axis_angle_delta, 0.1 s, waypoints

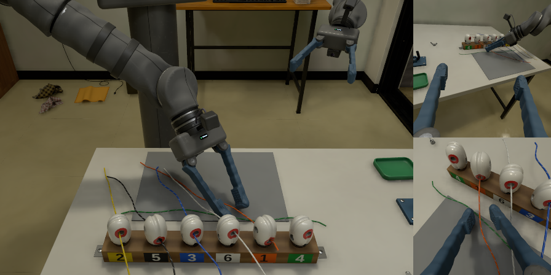R 692 22 34, 65 28 -70, 40 -92 0, 28. L 444 334 161, 68 -68 -27, -71 -71 0, 124. Camera 1130 -154 520, -79 23 -57, 28 96 0

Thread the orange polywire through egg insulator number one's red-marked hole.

right position: -3.6 -2.2 -0.9; rotation: 0.01 0.03 1.00 14.1
left position: 0.0 0.0 0.0
